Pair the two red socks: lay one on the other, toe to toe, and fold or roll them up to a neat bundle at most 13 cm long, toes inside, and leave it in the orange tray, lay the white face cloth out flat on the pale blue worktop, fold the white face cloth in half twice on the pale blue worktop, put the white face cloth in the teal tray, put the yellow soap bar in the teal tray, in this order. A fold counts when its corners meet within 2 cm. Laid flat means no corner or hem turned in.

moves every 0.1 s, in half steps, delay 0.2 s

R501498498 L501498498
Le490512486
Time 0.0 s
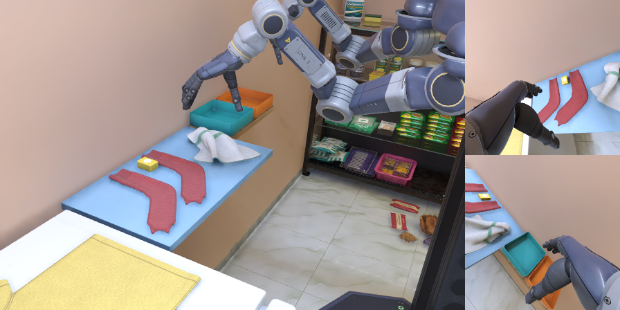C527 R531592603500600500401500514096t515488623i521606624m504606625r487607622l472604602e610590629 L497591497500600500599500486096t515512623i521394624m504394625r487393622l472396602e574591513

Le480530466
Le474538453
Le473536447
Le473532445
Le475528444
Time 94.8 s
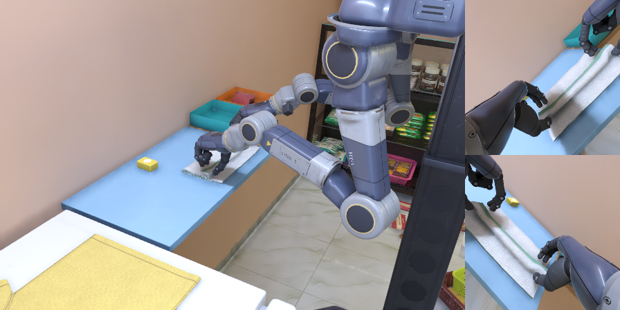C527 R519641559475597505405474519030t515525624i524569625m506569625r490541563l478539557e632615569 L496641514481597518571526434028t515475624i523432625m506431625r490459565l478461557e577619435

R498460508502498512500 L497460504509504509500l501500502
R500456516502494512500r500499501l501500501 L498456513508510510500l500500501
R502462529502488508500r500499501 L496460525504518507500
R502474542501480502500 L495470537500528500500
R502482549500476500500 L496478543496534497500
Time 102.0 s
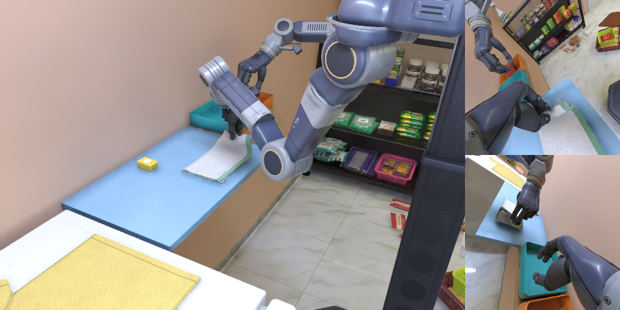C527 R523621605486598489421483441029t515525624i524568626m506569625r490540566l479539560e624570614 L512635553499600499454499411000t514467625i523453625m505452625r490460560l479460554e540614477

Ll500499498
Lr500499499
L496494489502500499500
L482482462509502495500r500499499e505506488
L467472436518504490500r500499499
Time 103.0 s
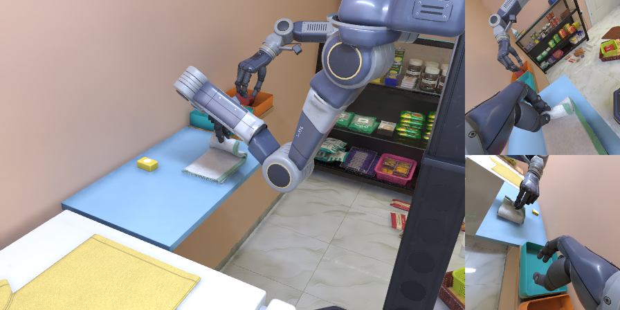C527 R523621605486598489421483441029t515525624i524568626m506569625r490540566l479539560e624570614 L503630536508598517453519414000t514467625i523453625m505452625r490457556l478458551e541616470

L465540437518502490500
L475544450513502491500
L484540466509502495500
L492524481
L499506494500500500500
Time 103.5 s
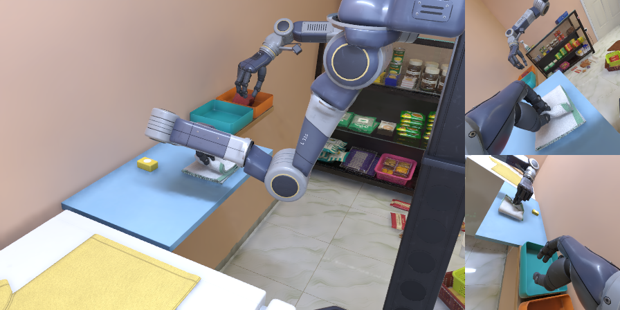C527 R523621605486598489421483441029t515525624i524568626m506569625r490540566l479539560e624570614 L494639519518593532454537419000t514467625i523453625m505452626r490457556l478458551e540617464

hold
hold
Rt500495500i500505500m500505500 L501498497
L500496496t502488497i499500500m501500498r500501502l500500501
Rt500496500m500504500 L500496496t501499499i501488502m501488500r500501504l501501503
L500494496t501507500i501481502m501483500r500502508l501502505
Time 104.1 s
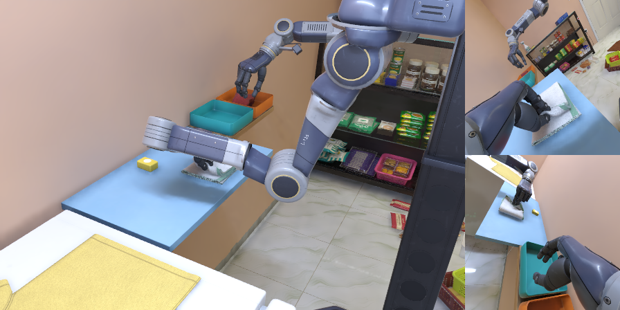C527 R523621605486598489421483441030t515524624i524569626m506570625r490540566l479539560e624570614 L493641518518593533454537420000t514467625i523453625m505452626r490457556l478458551e540618463

L500494496t501509500i501481500m500482500
L498494496i500485498m500489500l500501502
R500500496 L498494496t500503500i500494498m500496500r500500502l500500502
R499500489 L499494494r500500502l500500502
R496502468500494500500 L495484487i500501500
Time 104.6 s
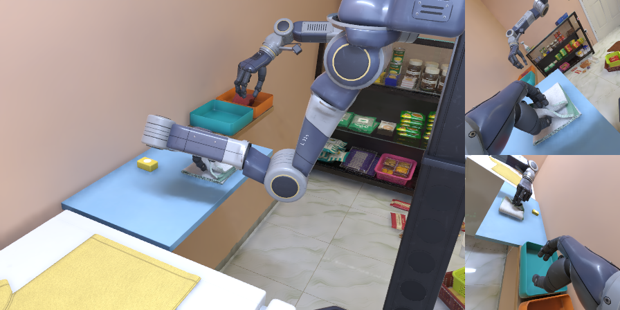C527 R523621605486598489421483441038t515521624i524573626m506573625r490540566l479539560e624570614 L493640518518593533454537419025t515474624i524433626m506433625r490460564l479460556e540617463

R493504449500488500500e486498503 L491472480i500501500r500500502l500500502
R488506436502486499500e480496504 L487462473
R485506431502486499500e472500504 L482456467498498501500
R487506430502488499500e474502503 L474460457492488502500
R487506430502486499500e471504502 L471470452486478503500e488498486
